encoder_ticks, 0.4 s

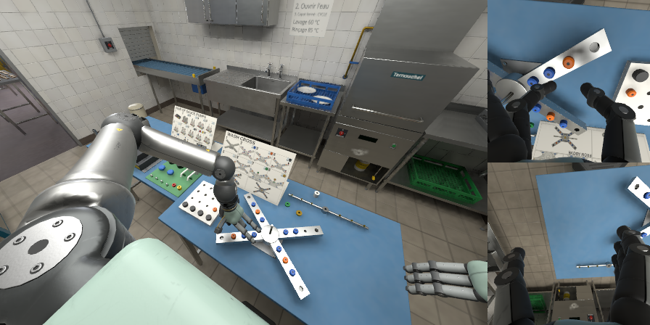R joints 139 62 -133 131 -78 17 62, 396 -323 336, 0 0 -100, 0 100 0, 126, tips 0 -75 145, 23 74 147, 0 74 147, -23 74 147. L joints 86 56 -114 126 -64 -16 66, 374 233 131, 1 -8 -100, 0 100 -8, 34, tips 0 27 145, 23 -102 129, 0 -25 147, -23 -103 129. Torso joints 915. Base. Head 30 43. Camera 126 41 787, 63 37 -69, 50 -86 0
3631,2758,529,3543,1164,2237,2757,126,0,-75,145,23,74,147,0,74,147,-23,74,147,3031,2690,753,3487,1319,1864,2797,34,0,27,145,23,-102,129,0,-25,147,-23,-103,129,915,0,0,2048,2392,2541

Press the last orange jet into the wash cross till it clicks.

3632,2757,530,3542,1163,2239,2757,126,0,-75,145,23,74,147,0,74,147,-23,74,147,3034,2803,719,3351,1372,1927,2529,34,0,26,145,23,-103,129,0,-26,147,-23,-102,129,914,0,0,2048,2392,2541
